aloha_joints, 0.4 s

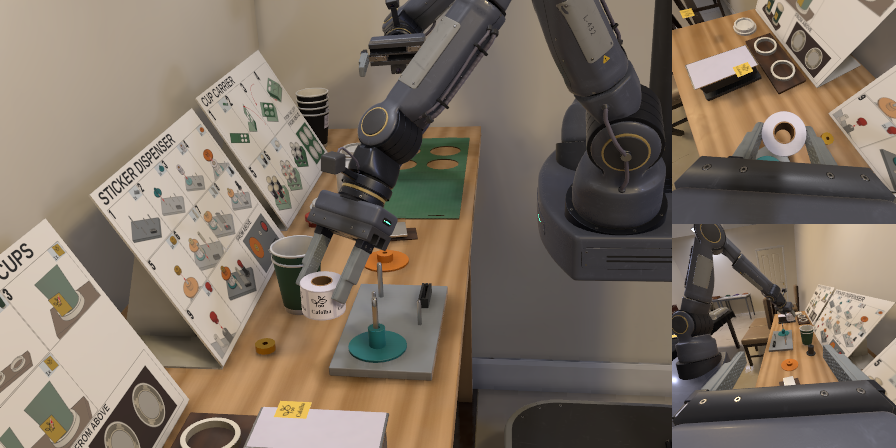R joints 10 28 -7 100 60 87 51, 449 -115 1074, -2 99 -15, 100 2 -3, 110. L joints -3 25 -39 106 106 -17 91, 473 524 933, 37 53 -76, 82 -57 0, 57. Torso joints 492. Base. Camera 237 1505 1444, 19 -90 -39, -98 -18 -7
[-0.052, 0.440, -0.676, 1.851, 1.850, -0.292, 1.589, 0.52, 0.170, 0.490, -0.114, 1.737, 1.043, 1.511, 0.888, 1.00, 0.492, 0.000, 0.000, 0.000]

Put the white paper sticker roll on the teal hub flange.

[-0.184, 0.239, -0.752, 2.105, 1.524, -0.308, 1.783, 0.47, 0.170, 0.492, -0.114, 1.735, 1.043, 1.510, 0.889, 1.00, 0.492, 0.000, 0.000, 0.000]
